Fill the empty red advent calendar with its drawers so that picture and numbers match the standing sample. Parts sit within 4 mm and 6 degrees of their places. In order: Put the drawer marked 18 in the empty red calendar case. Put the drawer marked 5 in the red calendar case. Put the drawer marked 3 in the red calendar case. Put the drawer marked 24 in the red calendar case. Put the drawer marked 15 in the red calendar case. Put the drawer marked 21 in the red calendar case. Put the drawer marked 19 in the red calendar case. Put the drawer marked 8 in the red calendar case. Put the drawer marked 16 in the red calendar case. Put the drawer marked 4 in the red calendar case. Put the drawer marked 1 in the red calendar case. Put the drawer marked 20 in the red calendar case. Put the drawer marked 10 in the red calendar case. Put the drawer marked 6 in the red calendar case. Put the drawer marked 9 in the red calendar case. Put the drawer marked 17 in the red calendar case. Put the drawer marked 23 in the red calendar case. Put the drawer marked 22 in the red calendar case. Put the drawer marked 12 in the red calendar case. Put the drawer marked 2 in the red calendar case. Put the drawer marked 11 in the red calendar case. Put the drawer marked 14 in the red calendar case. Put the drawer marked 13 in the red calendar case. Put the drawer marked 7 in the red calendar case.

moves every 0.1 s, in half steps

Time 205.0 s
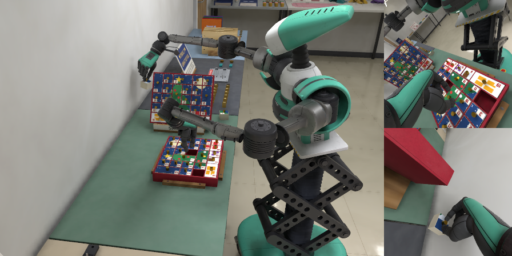C527 R439654697473595516451500413002t515533624i516557625m506544568r490541560l478540555e541612691 L494670549499600501454501411010t515471625i515435626m506456574r490460566l479460559e550626484

R544434502506478510500 L500490362498438500500e590492412
R548438496504476508500 L500490362498438500500e591490426
R550438492504474506500 L500490362500436500500e587490440
R553440488504472506500 L500492364500436500500e588492450
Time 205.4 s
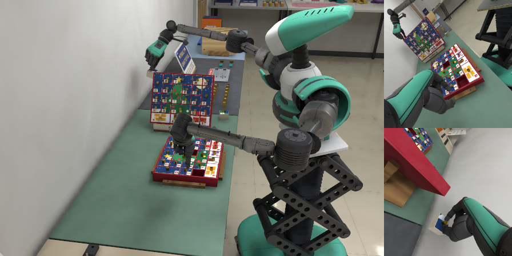C527 R449640697463592514466501406002t515533624i516557625m506544568r490541560l478540555e552608699 L494668519498600501500501400010t515471625i515435626m506456574r490460566l479460559e570624468

R555440480502470506500 L502492370498440498500e576492463
R559440477500468504500 L501492380498446498500e561492475
R566434461500462504500 L498492408500458500500
R575428443500454502500 L501496440500472500500
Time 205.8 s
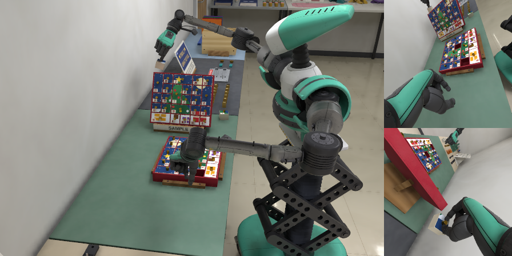C527 R459628693457590507486501401002t515533624i516557625m506544568r490541560l478540555e560606704 L494666496499600500536500407010t515471625i515435626m506456574r490460566l479460559e583622462

R573434423500450498500 L501500470498486500500
R564448401498452494500 L500500490
R549470382500456490500e487484487
R536492367503460486500e473480479 L498500500500500500500
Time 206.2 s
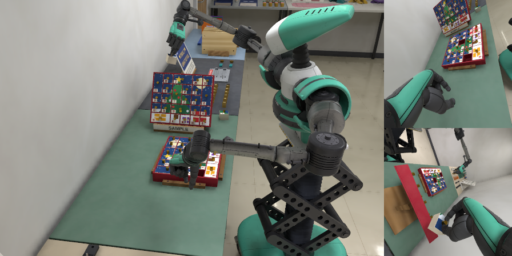C527 R475616674458590492521502402002t515533624i516557625m506544568r490541560l478540555e560604704 L494666490499600500545500411010t515471625i515435626m506456574r490460566l479460559e585622461

R524510359505464486500e465480472
R519522355505468486500e457482466 L500498500
R516534357505470488500e450486460
R514538357504472490500e446490454
